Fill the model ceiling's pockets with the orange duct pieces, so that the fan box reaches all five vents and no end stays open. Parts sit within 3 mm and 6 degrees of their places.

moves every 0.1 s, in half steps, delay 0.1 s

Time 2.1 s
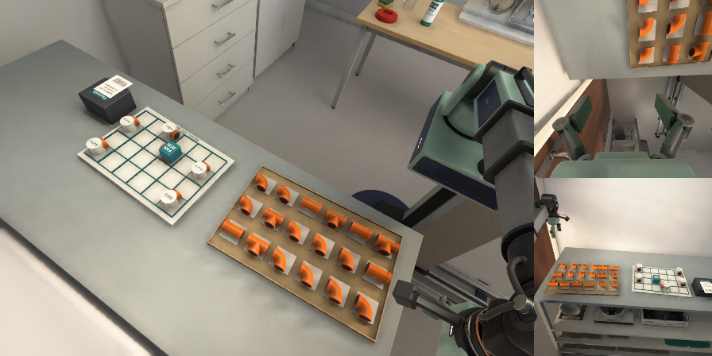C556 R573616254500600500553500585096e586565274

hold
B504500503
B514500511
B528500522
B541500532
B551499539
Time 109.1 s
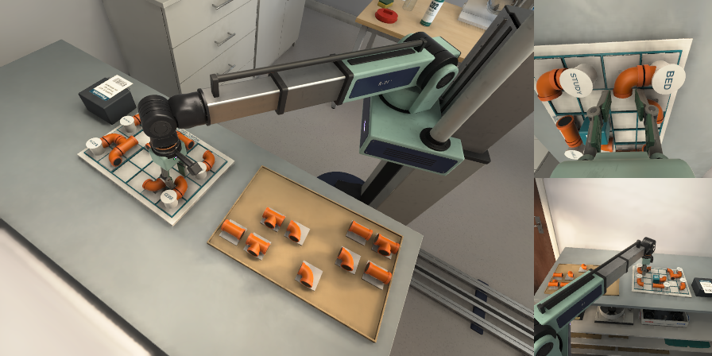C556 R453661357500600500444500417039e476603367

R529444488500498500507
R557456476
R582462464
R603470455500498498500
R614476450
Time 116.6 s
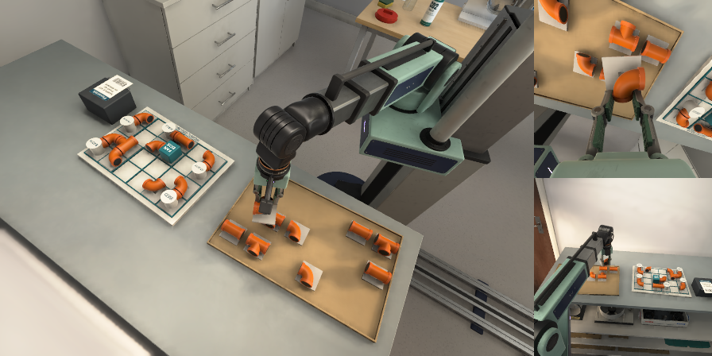C556 R513643333500600500402500519030e530589350

R434496531500544502500
R436498531502544502500
R434498531502544500500
R434498531500546500500
R434498531500546500500
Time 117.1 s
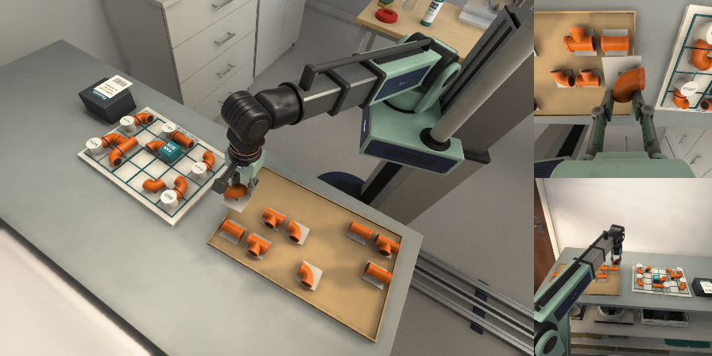C556 R499642340500600500413500548030e519589354

R434498533500544502500
R434500531500544502500
R434500533500544500500
R434502531500546500500
R434502531500546500500
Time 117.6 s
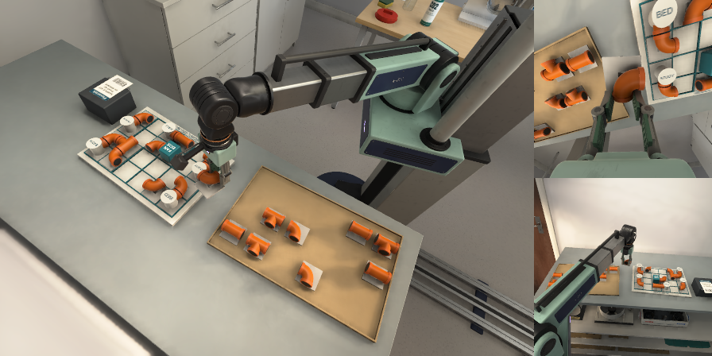C556 R483642348500600500438500578030e503588361

R434502531500544500500
R434502531500544500500
R434504531500544500500
R434504531500546502500
R434504531502546502500
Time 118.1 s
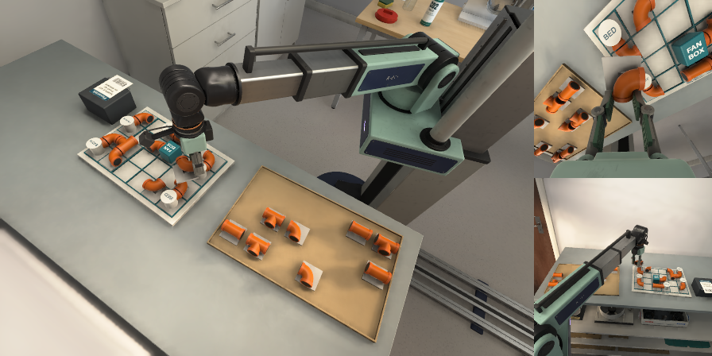C556 R469642354500600500466501594030e491588365

R434504533502544500500
R434506531500544500500
R434506533500544500500
R436508531500546502500
R434510531500546502500
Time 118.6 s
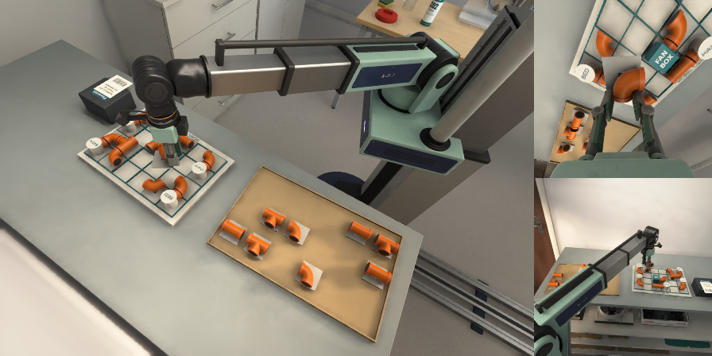C556 R454644362500600500501500600030e477589371

R434512531500544502500
R434512531500544500500
R434516531500544500500
R437520529500542500500
R443522528500538500500
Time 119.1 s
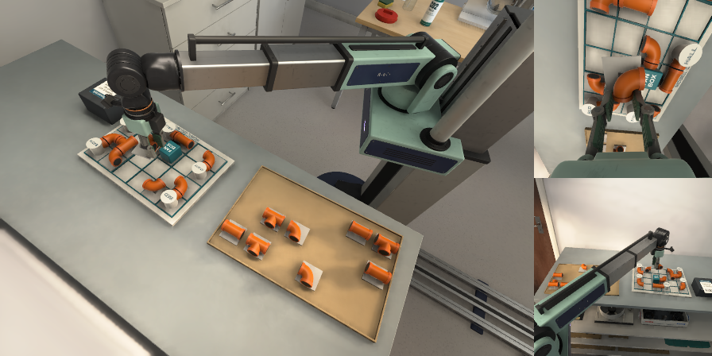C556 R439646369500600500536500593030e462592377

R457526522500530500500
R468528515500522502500
R483528508500512502500
R493522505
R498512502
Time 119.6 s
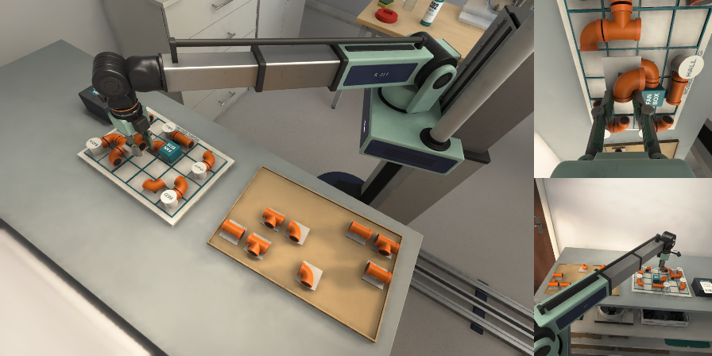C556 R429652373500600500556500583030e453597380

hold
hold
hold
R500510500
R502520500
R502534500
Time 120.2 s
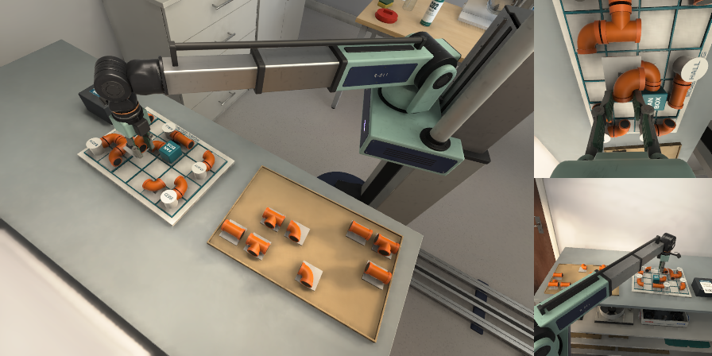C556 R429655374500600500556500583030e453600381

R502542498
R500544498
R500542500
R500532500
R500524500
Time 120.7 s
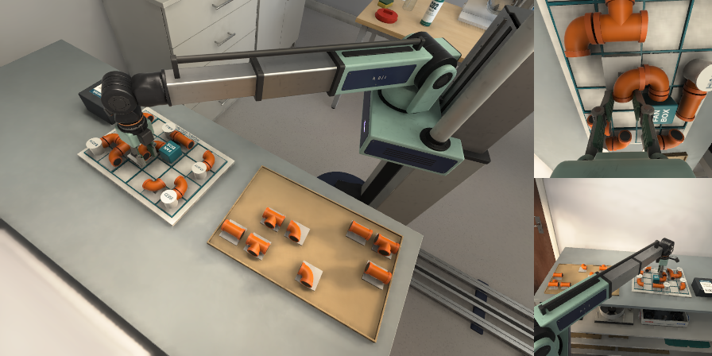C556 R429664373500600500556500583030e453607380

R500516500
R500512500
hold
hold
hold
R500502500500500498510
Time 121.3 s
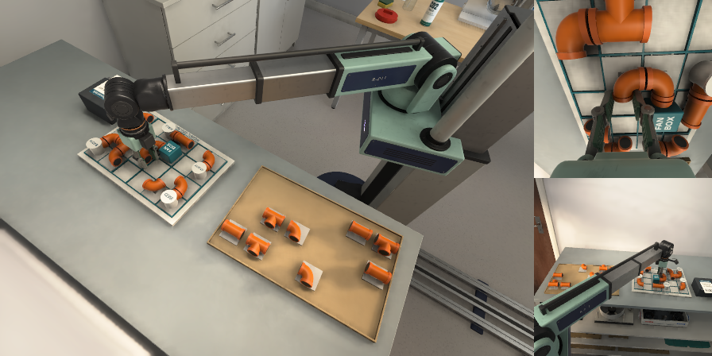C556 R429667373500600500556500583030e453610380

R500502500500500498509
hold
hold
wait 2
R500488500
R500474500
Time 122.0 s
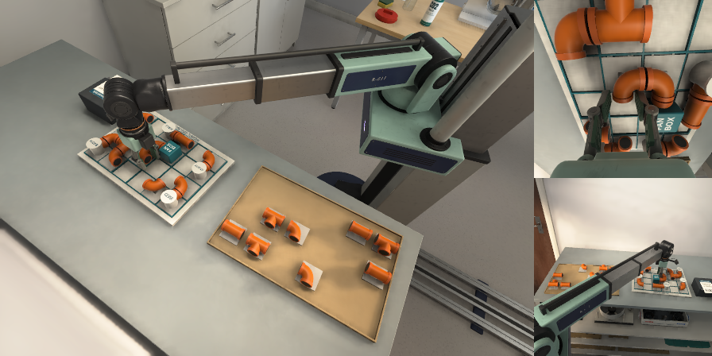C556 R429667373500600500556500583039e453609380

R500452500
R502440500
R509440493500496500500
R522448483500492500507
R544458466500482500500
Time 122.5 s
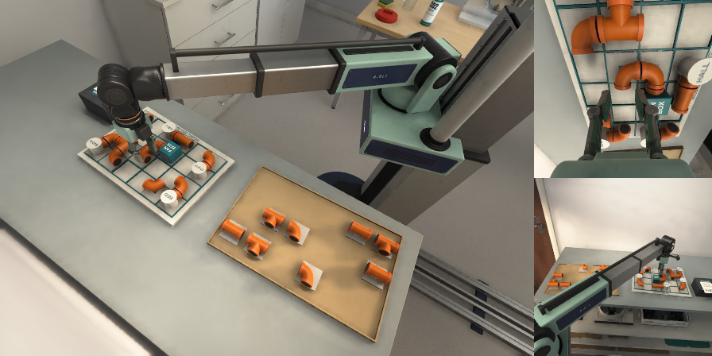C556 R430656373500600500555500584039e454599379

R564464451500474500500
R584470436500464500500
R595476428500460500500
R600480423500458500500
R602484421500456500500
